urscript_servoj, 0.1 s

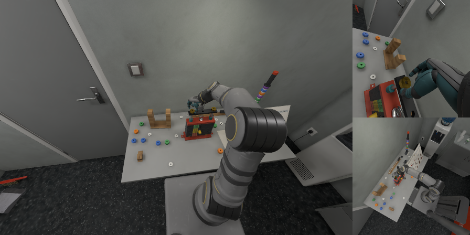R joints 19 11 8 106 38 41 -70, 508 -7 289, 0 0 -100, 83 56 0, 24, tips 12 14 105, 13 65 105, 5 36 62. Torso joints 581. Base. Camera 18 149 791, 66 -8 -75, -12 -99 0
servoj([0.3364, 0.1999, 0.1417, 1.8559, 0.6572, 0.7238, -1.2213])
rq_move(179)
set_thumb([0.012, 0.014, 0.105])
set_index([0.013, 0.065, 0.105])
set_middle([0.005, 0.036, 0.062])
set_torso([0.581])
set_base([0.000, 0.000, 0.0000])

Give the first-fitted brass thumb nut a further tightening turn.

servoj([0.3410, 0.2131, 0.1463, 1.8650, 0.6731, 0.7117, -1.2491])
rq_move(178)
set_index([0.013, 0.064, 0.105])
set_middle([0.005, 0.037, 0.062])
set_base([0.000, 0.000, -0.0002])
